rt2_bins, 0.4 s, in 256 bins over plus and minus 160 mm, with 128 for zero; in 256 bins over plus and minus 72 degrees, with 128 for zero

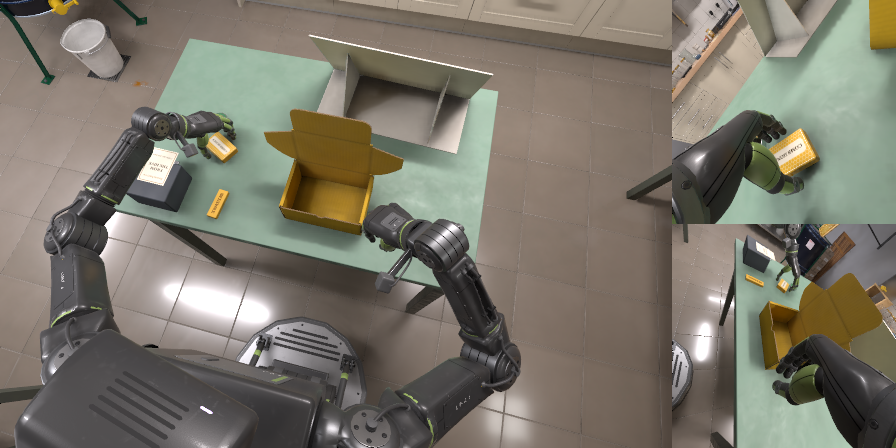R 400 -177 163, 0 0 -100, 57 82 0, 10, tips 15 34 125, 21 59 125, 4 59 126, -13 60 121, -27 62 109. L 621 315 25, 0 0 -100, -87 50 0, 73, tips 15 -3 125, 21 -90 126, 4 -90 125, -12 -91 122, -27 -92 108. Base. Camera 165 -174 909, 32 12 -94, 24 -97 -4

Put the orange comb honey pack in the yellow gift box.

0 128 128 128 128 128 128 228 128 128 128 128 128 128 128 128 128 128 128 128 128 128 128 128 128 124 128 128 128 71 128 126 128 128 130 128 128 131 128 128 130 128 128 130 128 128 128 128
